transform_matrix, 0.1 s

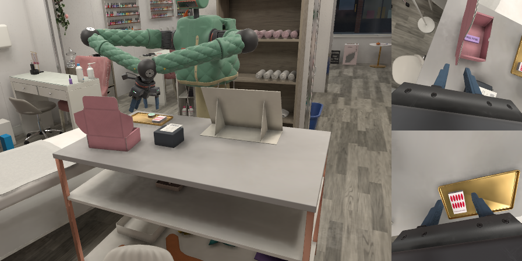R 570 -35 114, 0 0 -100, 13 -99 1, 68. L 938 168 237, 8 -44 -89, -97 -24 3, 35. Base. Camera 2005 1186 671, -79 -50 -36, -52 85 -4
right matrix: 0.992 0.128 0.004 0.570 0.128 -0.992 -0.005 -0.035 0.003 0.005 -1.000 0.114; gripper: 0.068
left matrix: 0.231 -0.969 0.083 0.938 -0.863 -0.244 -0.443 0.168 0.450 0.030 -0.893 0.237; gripper: 0.035
base: 0.000 0.000 0.000

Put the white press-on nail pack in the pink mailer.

right matrix: 0.993 0.116 -0.003 0.520 0.116 -0.993 0.001 -0.036 -0.002 -0.001 -1.000 0.094
left matrix: 0.231 -0.969 0.083 0.938 -0.863 -0.244 -0.442 0.168 0.449 0.031 -0.893 0.237
